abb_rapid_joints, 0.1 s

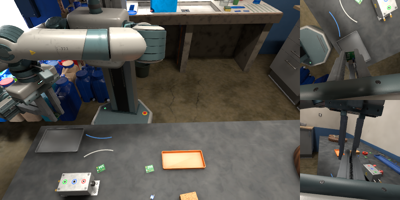R joints 70 45 -71 111 -37 20 -63, 606 13 198, 17 99 0, 99 -17 0, 4. L joints 111 18 -91 88 110 -96 151, 603 38 185, 0 0 -100, 99 -17 0, 24. Torso joints 587. Base. Camera 907 424 624, -69 -12 -71, -16 99 -1
T_ROB_R: MoveAbsJ [70.4,45.4,-71.1,111.3,-37.0,19.7,-62.9], vmax, fine, tool0;
T_ROB_R: g_MoveTo 3.8;
T_ROB_L: MoveAbsJ [111.2,18.5,-91.4,88.5,109.8,-95.7,151.0], vmax, fine, tool0;
T_ROB_L: g_MoveTo 23.8;
Set_torso [587.0];
Set_base [0.0,0.0,0.0];

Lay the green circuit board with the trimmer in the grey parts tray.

T_ROB_R: MoveAbsJ [70.5,45.4,-71.1,111.3,-37.0,19.7,-62.8], vmax, fine, tool0;
T_ROB_R: g_MoveTo 17.8;
T_ROB_L: MoveAbsJ [111.1,18.5,-91.5,88.5,109.7,-95.7,151.0], vmax, fine, tool0;
T_ROB_L: g_MoveTo 0.0;
